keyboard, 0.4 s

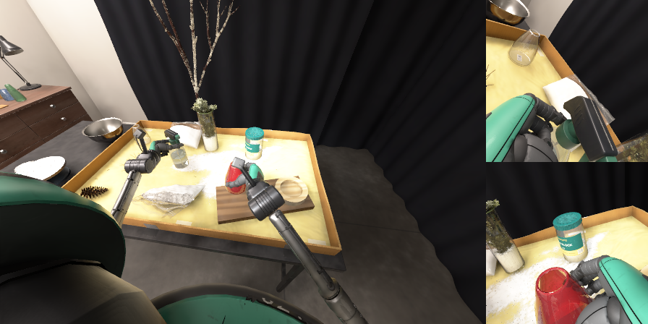R -24 425 366, -64 65 42, 55 0 83, 68, tips 15 5 124, 21 87 126, 4 91 126, -12 88 122, -28 85 109. L -303 445 578, 61 32 73, 79 -17 -59, 45, tips 16 -9 124, 16 -93 127, 6 -45 63, -10 -42 57, -22 -41 52. Base. Head 20 44. Camera 592, 0 70 72, 100 0 0

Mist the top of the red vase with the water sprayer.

R> x15 L> z14 thumb -1 11 0 index 0 -2 -1 middle 0 1 7 ring 0 2 5 little 0 0 3
